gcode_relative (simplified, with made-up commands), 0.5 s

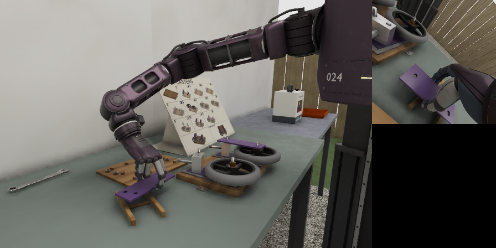R 445 -245 42, 0 0 -100, -50 87 0, 45, tips 13 9 105, 20 67 105, 6 67 106, -8 35 48, -18 35 43. Base. Camera 613 312 307, -42 -88 -21, -90 43 1

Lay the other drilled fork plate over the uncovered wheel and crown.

G91 G1 X-0.1 Y0.2 Z6.8 A-0.2 B0.2 C-0.3 S30.5
